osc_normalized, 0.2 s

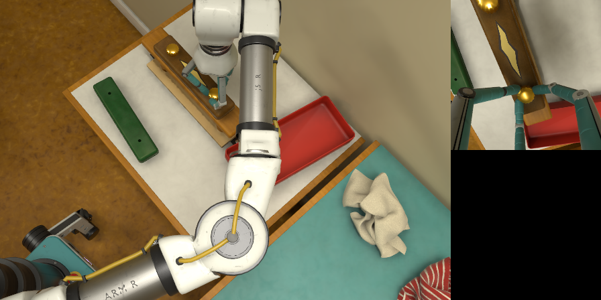R 653 -134 135, 0 0 -100, 51 -86 0, 22, tips 0 -17 198, 14 10 198, -18 -3 197. Camera 314 -411 1018, 27 18 -94, 64 -76 3

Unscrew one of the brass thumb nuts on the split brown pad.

[-0.003, 0.001, 0.001, 0.003, 0.000, 0.679, 0.92, 0.000, 0.000, 0.000, 0.000, 0.000, 0.000, 0.000, 0.000, 0.000]
